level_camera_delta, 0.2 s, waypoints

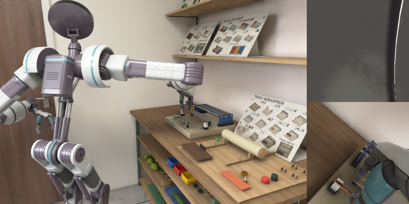R 248 461 1656, 0 100 0, 85 0 53, 20, tips 21 29 153, 23 83 154, 9 55 92. L -774 553 1471, 17 89 -43, -98 19 2, 93, tips 21 -1 153, 30 -115 154, 6 -115 154. Base. Camera 1397, -1 24 97, 100 2 0

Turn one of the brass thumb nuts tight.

R531501509500500500502t500500500i499504500m500500500 L501500500500500500499t500500500i500500500m500500500 B500500500
